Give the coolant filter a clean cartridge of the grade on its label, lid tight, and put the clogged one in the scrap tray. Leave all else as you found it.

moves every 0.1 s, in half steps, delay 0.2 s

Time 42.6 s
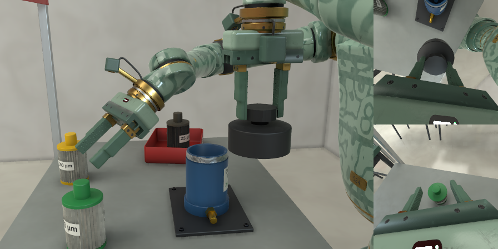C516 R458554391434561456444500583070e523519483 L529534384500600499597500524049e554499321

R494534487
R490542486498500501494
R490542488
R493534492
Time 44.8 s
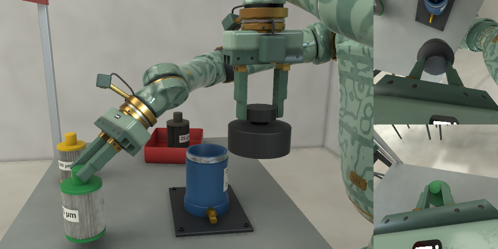C516 R455557387434561455444500583027e525523476 L529534384500600499597500524049e554499321

R529398512498474501500
R541406519498470501500
R558420529500466500500
R572436539500464500500
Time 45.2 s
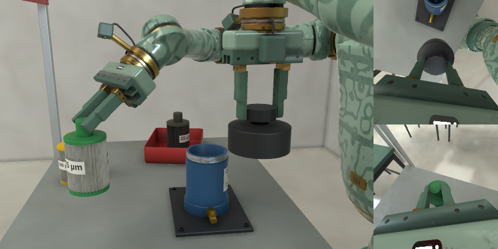C516 R459537389441560446433500574027e523512483 L529534384500600499597500524049e554499321

R584456546499464498500
R590472551499464498500
R595484553499462498500
R595496553499462498500
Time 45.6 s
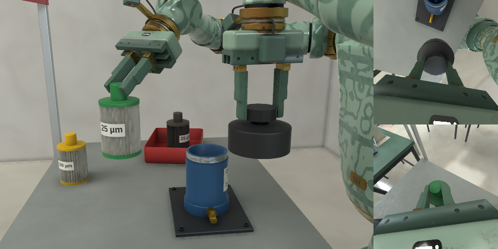C516 R472525396454560435418500558027e523507499 L529534384500600499597500524049e554499321

R597500555500464500500e528508581
R595500555500466500500
R588500551499472498500
R578502544499476498500
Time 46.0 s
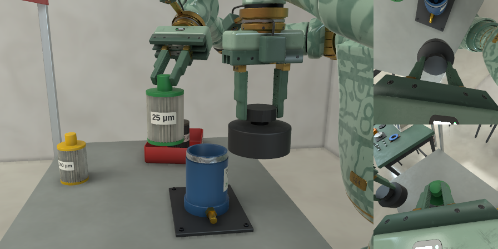C516 R491524408472560425406500535027e528509516 L529534384500600499597500524049e554499321

R562508534499482498500
R548516528502488499500
R530518518502492499500
R517516509
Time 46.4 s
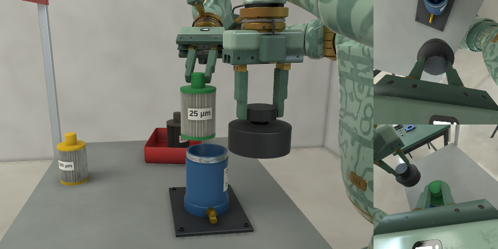C516 R508525418486560421402500518027e534511528 L529534384500600499597500524049e554499321

R507512504
R502508501
hold
hold
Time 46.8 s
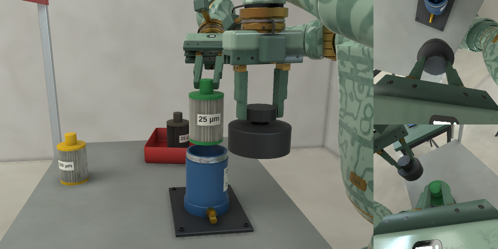C516 R511528420488561421401500515027e536512532 L529534384500600499597500524049e554499321

hold
R502508499
R504516499
R504522499
R502526501
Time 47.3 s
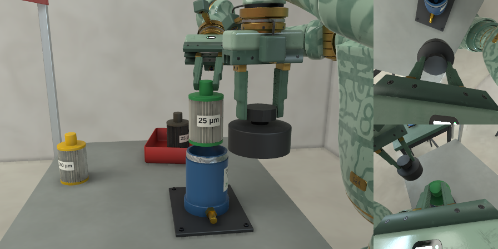C516 R511528420488561421401500515027e536513532 L529534384500600499597500524049e554499321

R502534501
R502542501
R501556502
R502566501
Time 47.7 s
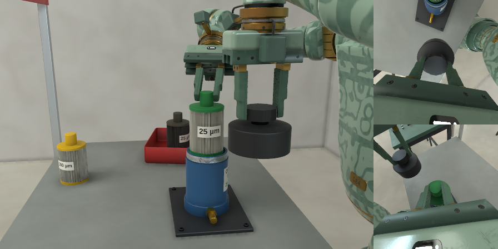C516 R511533420488561421401500515027e537516532 L529534384500600499597500524049e554499321

R502570501
R502568501
R502556501
R501544502
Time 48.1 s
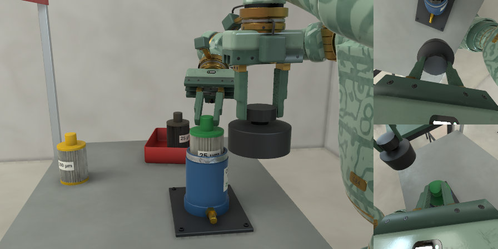C516 R511548420488560421401500515027e538523533 L529534384500600499597500524049e554499321

R500528500e502506499
R502518499
R502506499
R502502501
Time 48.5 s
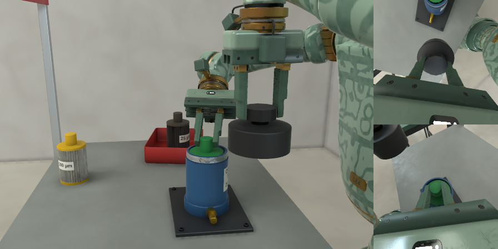C516 R511557420488560421401500515027e540527533 L529534384500600499597500524049e554499321

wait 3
R500500500
R500504500
R502506499
R502498499
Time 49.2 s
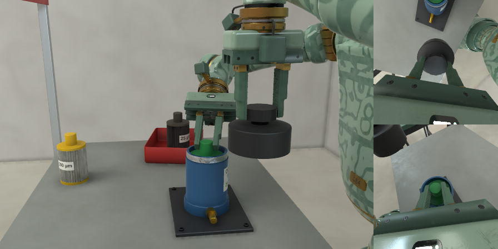C516 R511559420488560421401500515027e540527533 L529534384500600499597500524049e554499321

hold
hold
hold
hold
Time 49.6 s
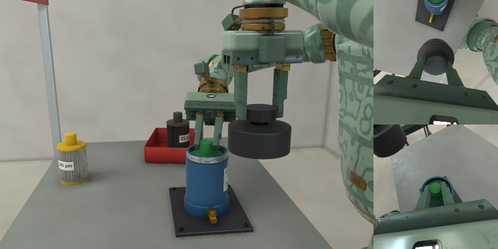C516 R511559420488560421401500515027e540527533 L529534384500600499597500524049e554499321

hold
R501498502500500500529
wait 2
R502496499
R502484506
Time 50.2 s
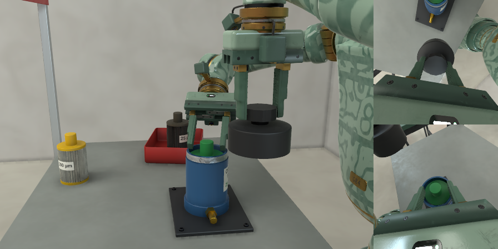C516 R511559420488560421401500515056e540527533 L529534384500600499597500524049e554499321

R502470514500500500507
R494450531500504500500
R483436547502508499506 L501498502
R458444562504514499500 L496498514
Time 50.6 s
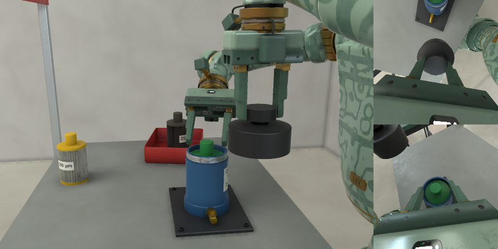C516 R511556422488560421401500515063e540526534 L529534384500600499597500524049e554499321

R435462571503518497506 L488498531500502500500
R423474579505522496500 L475498555500506500500
R421476579506524498506 L464498575500508500500
R421476578508526498500 L459498589501510502500
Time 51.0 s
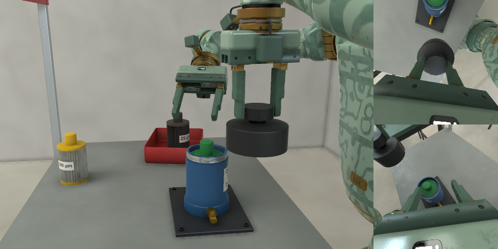C516 R503545433481562424403501524075e544519541 L528534387500600499597500523049e552499323

R421478578508524498505 L457498594501510502500
R429478571506522500500 L455496597501510502500
R437482562504518501503 L457500594502510501500
R449484553504514499500 L465514581502508501500
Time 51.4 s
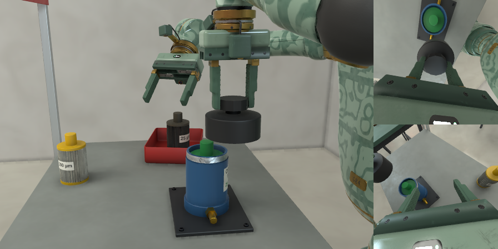C516 R486541449470566431409501541086e547515544 L519534404501600499599499517049e544497340

R460488541502510499500 L472530560501506504500
R472490527 L484542532501504502500
R482492518 L495544512
R492496509 L501534502
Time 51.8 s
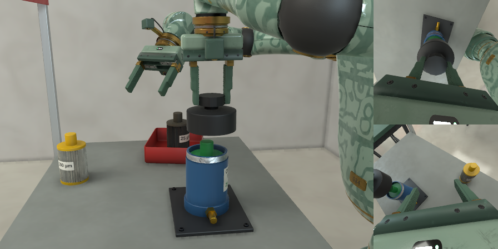C516 R474538460464568436413501550089e547513544 L511538421500600499599500511049e540497357

R495498506 L502522499501500502500
L500512500
L500508500
hold
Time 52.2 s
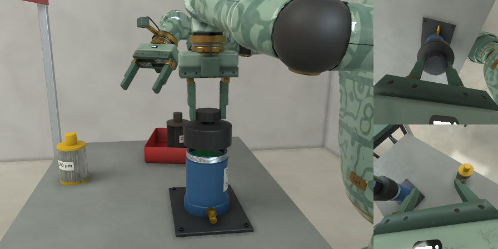C516 R471537463463568436414501550089e546513544 L510545422500600500599500510049e539502358

hold
hold
L503500497
L503504497
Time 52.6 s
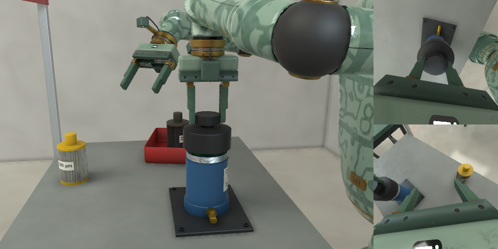C516 R471537463463568436414500550089e546513544 L510547423500600500599500510049e539503358

L503506497
L502508499
L502508499
L502508499
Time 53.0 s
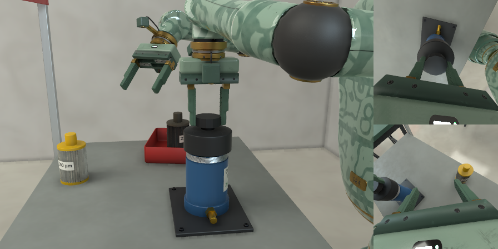C516 R471537463463568436414500551089e546513544 L510548422500600500599500510049e539504357

L502508499
L500512500
L500514500
L500516500
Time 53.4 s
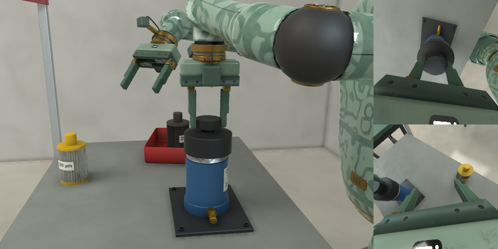C516 R471537463463568436414500550089e546513544 L510549422499600501599501510049e539505357

hold
L501516502
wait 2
L501506502
L499498502
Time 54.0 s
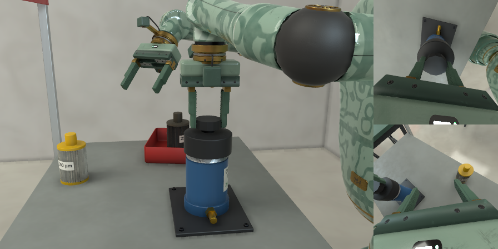C516 R471537463463568436414500550089e546513544 L510549422499600501599501510049e539505357

L499494504
L501492504
L502494501
L502498499
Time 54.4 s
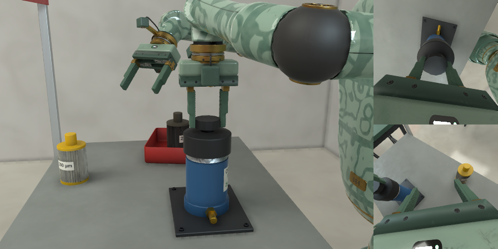C516 R471537463463568436414500551089e546513544 L510549422500600500599500510049e539504358

L500504500
L500506500
L502508499
L502506499
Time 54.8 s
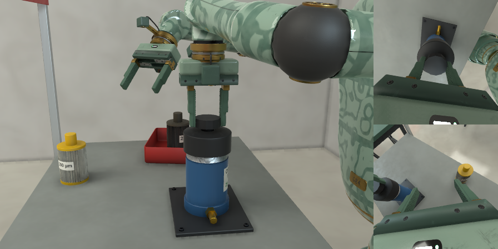C516 R471537463463568436414500551089e546513544 L510549422500600500599500510049e539504358

L502506499
L502504499
L502502501
hold
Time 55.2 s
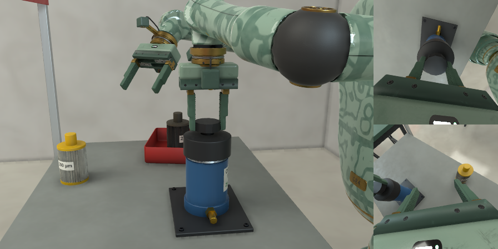C516 R471537463463568436414500551089e546513544 L510550422500600500599500510049e539506357

hold
L502502501500526500500
L502502499500554500500
L502502499499584498500
L502502499499602498500e501488498
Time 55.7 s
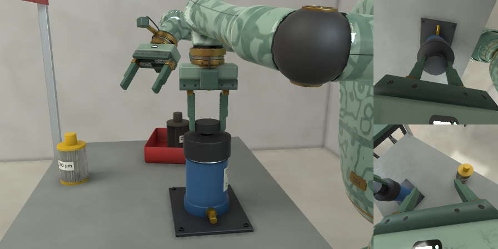C516 R471537463463568436414500551089e546513544 L510551422500600500600500498049e539505357

L502502499499612498500
L500502500499614498500
L500502500499616496500
L500502500499614496500
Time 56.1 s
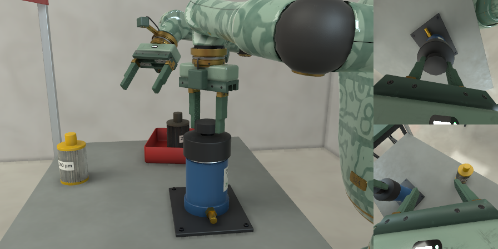C516 R471537463463568436414500551089e546513544 L510551422499600500580501440049e539502357

L500502500497614497500
L500502500497612497500
L500502500497614497500
L500502500497614497500
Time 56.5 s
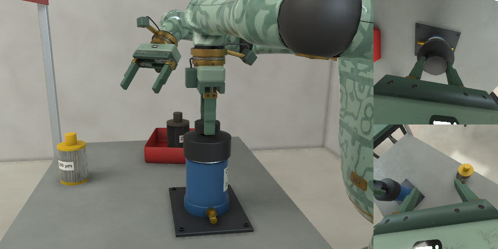C516 R471537463463568436414500550089e546513544 L510551422499600502499501400049e540497356

L500502500495614497500
L500502500495614497500e502488508
L500502500498616499500
L500502500498614499500
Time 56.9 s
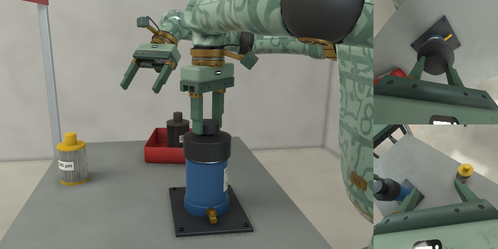C516 R471537463463568436414500551089e546513544 L510551422500600502426501433049e540493357

L500502500498612499500
L500502500498614499500
L500502500498614499500
L500502500498614499500
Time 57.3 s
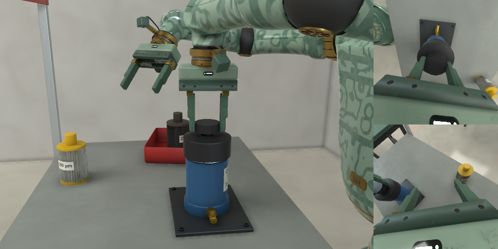C516 R471537463463568436414500551089e546513544 L510551422500600501400500500049e541491357

L500502500496614499500
L502502499496612499500
L502502499496614499500
L502502499496612499500
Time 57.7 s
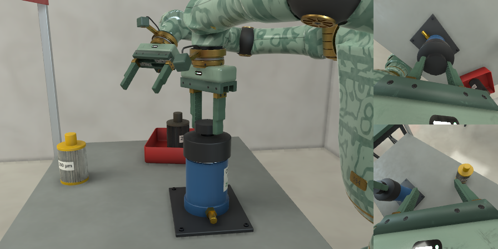C516 R471537463463568436414500551089e546513544 L510551422500600502440499580049e541488358

L501502498496594499500
L501502498496570499500e498500509
L501502498496538499500
L501502498496512499514
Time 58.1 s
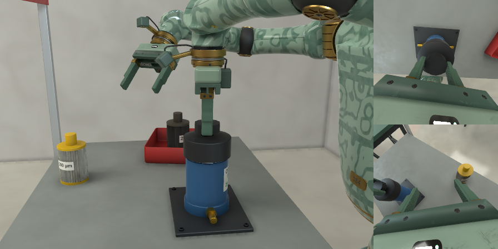C516 R471537463463568436414500551089e546513544 L510551423500600502509498600049e542486358

L501502498496490499500
L501502498496472499500
L500500500498438501500
L502498499499406502500
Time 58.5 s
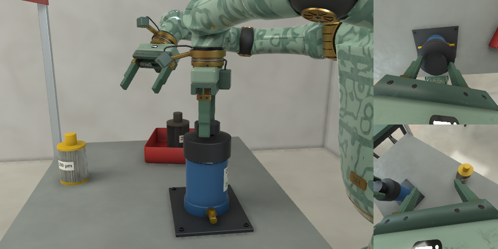C516 R471537463463568436414500551089e546513544 L510551422500600501514499599063e542486358

L502498499499392502500
L502500499501388502500
L500500500501388502500
L500498500501386502500
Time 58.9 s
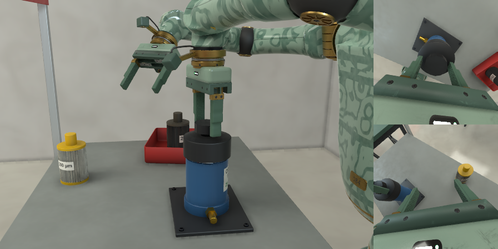C516 R471537463463568436414500551089e546513544 L510551422500600500451500587063e541487359

L502498501501386502500
L502500499501388502500
L502500499499388502500e496518499
L500498500499386502500
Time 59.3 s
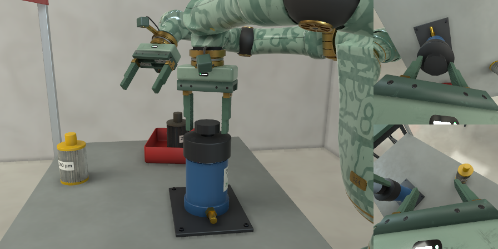C516 R471537463463568436414500551089e546513544 L510551422500600500405500533063e541489358

L502498501501390502500
L502500501501388502500
L502500499501388502500
L500500500501388502500
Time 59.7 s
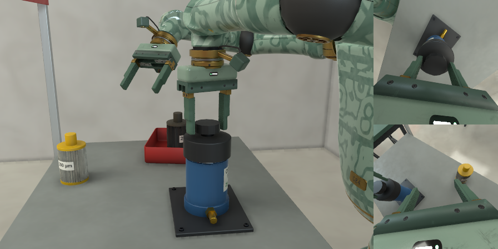C516 R471537463463568436414500551089e546513544 L510551422500600500411500454063e540492358

L500500500501388502500
L502498501501388502500
L502498499500388500500
L500498500498388501500
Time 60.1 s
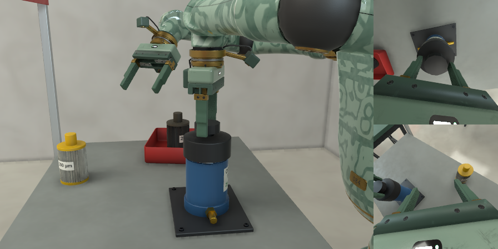C516 R471537463463568436414500551089e546513544 L510551422500600501483501401063e540496357

L502500499498386501500e498524499
L502500501499388502500
L502500499501388502500
L502498499501388502500
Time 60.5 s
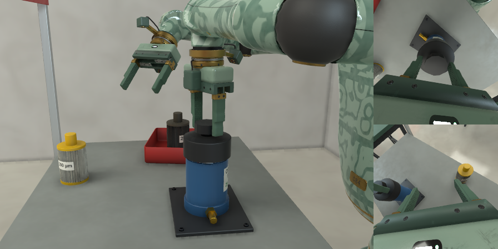C516 R471537463463568436414500551089e546513544 L510551422500600500560500420063e539499357

L502498499501388502500
L501500502498390501500
L501500502498408501500
L502500501500432500500
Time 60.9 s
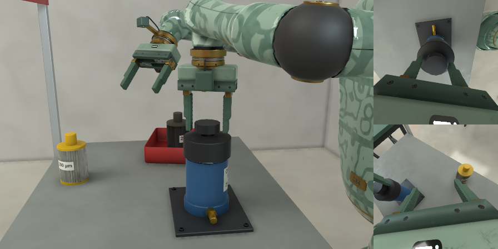C516 R471537463463568436414500551089e546513544 L510551422500600500599500489063e539504357

L502498499500462500500
L502500499500486500474
hold
L502500499500500500500
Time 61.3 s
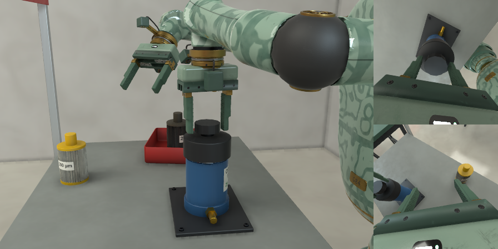C516 R471537463463568436414500551089e546513544 L510551422500600500595500531063e539507358

hold
hold
L502498499500500500500
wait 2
L502500499500524500500
L502500499500554500500e500496500
L502500499500584500500
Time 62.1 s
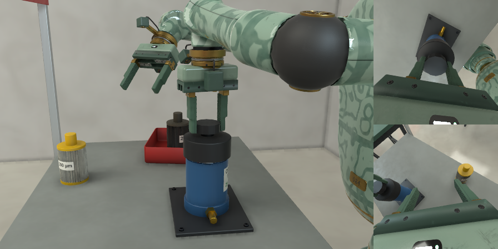C516 R471537463463568436414500551089e546513544 L510551422500600500595500531049e539507358

L502500499499602498500
L502500499499612498500
L499500498499614498500
L499500498499614496500
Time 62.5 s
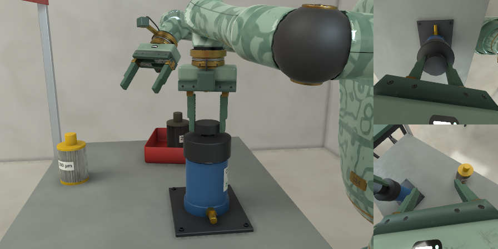C516 R471537463463568436414500551089e546513544 L510551422499600500597501478049e539504357

L499500498499616496500
L499500498499614496500
L499500498497614497500
L499500498497614497500e502484506
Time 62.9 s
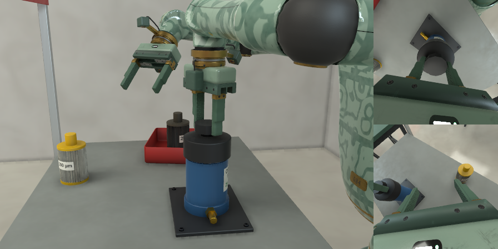C516 R471537463463568436414500551089e546513544 L510551422499600501549501413049e539499356

L499500498497614497500
L498500499497616497500
L498500501497614497500
L498500501495614497500
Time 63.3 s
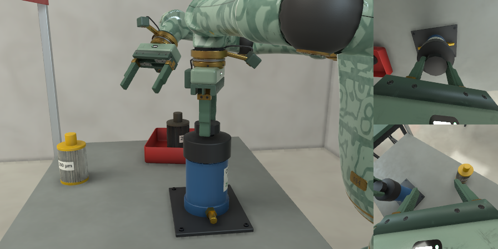C516 R471537463463568436414500551089e546513544 L510551422499600502468501405049e540496356

L498500501498614499500
L500500500498616499500
L500500500498616499500
L500500500498614499500
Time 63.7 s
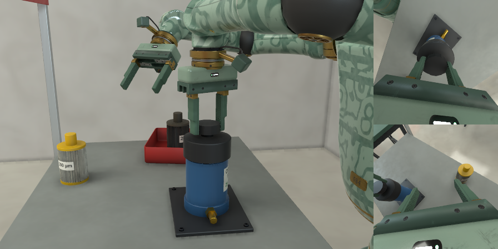C516 R471537463463568436414500551089e546513544 L510551422500600501413501450049e540492357

L500500500498614499500e499494511
L500500500498616499500
L500500500497616497500
L500500500497614497500
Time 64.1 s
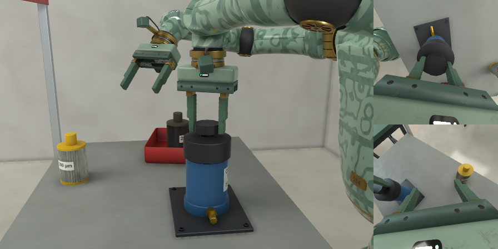C516 R471537463463568436414500551089e546513544 L510551422500600501408499540049e541489357

L502500499497610497500
L502500499497594497500
L502500499495570497500
L501500498496540499500
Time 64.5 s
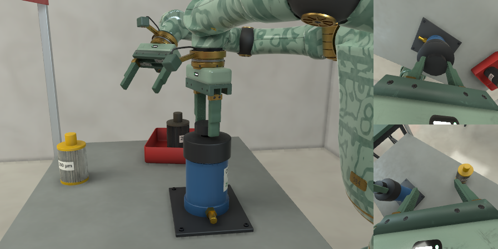C516 R471537463463568436414500551089e546513544 L510552422499600501468498595049e541487358

L501500498496512499514
L501500498496490499500
L501500498496472499500
L502498499498438501500
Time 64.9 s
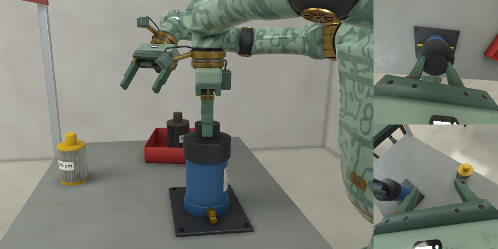C516 R471537463463568436414500551089e546513544 L510552423499600502500498600049e542487358

L502498499498408501500
L502500499498390501500
L500500500501388502500
L502500501501386502500e496516495
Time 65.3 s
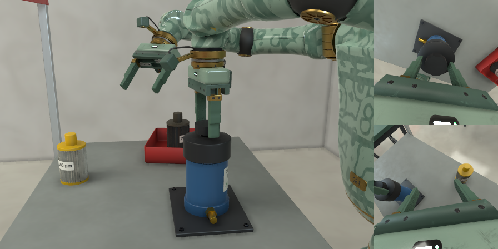C516 R471537463463568436414500551089e546513544 L510552422500600500469500595063e542487359

L502498499501388502500
L502498499499388502500
L500500500499388502500
L501500502501388502500
